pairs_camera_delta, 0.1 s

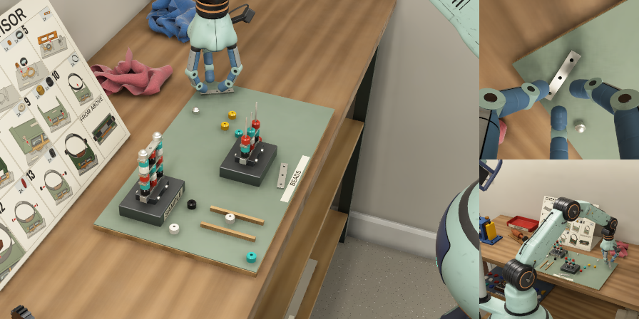R -54 -150 1431, -3 79 62, 20 61 -77, 25, tips 0 -20 146, 18 10 147, -18 10 147. Base. Camera 815, 4 -78 -62

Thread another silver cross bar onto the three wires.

position x=+0 y=+10 z=+8 rotation rx=+0.0 ry=+0.3 rz=+0.3 grip=+1 thumb thumb_x=+0 thumb_y=-1 thumb_z=+0 index index_x=+0 index_y=+1 index_z=+0 middle middle_x=+0 middle_y=+0 middle_z=+0 | base forward=+0 left=+0 turn_left=+0.0
